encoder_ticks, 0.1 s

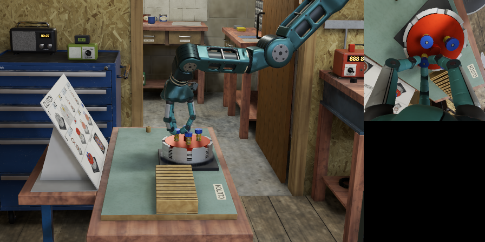R joints -16 38 57 -39 -88 -100, 592 81 121, 0 1 -100, -44 90 1, 16, tips 0 -17 151, 14 8 151, -13 8 152. Torso joints 839. Base. Camera 556 1655 597, 1 -96 -27, -100 -2 2
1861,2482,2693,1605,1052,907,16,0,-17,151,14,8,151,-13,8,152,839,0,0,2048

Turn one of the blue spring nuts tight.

1861,2575,2509,1605,954,1167,1,0,3,139,-15,-8,130,15,-9,129,839,0,0,2048
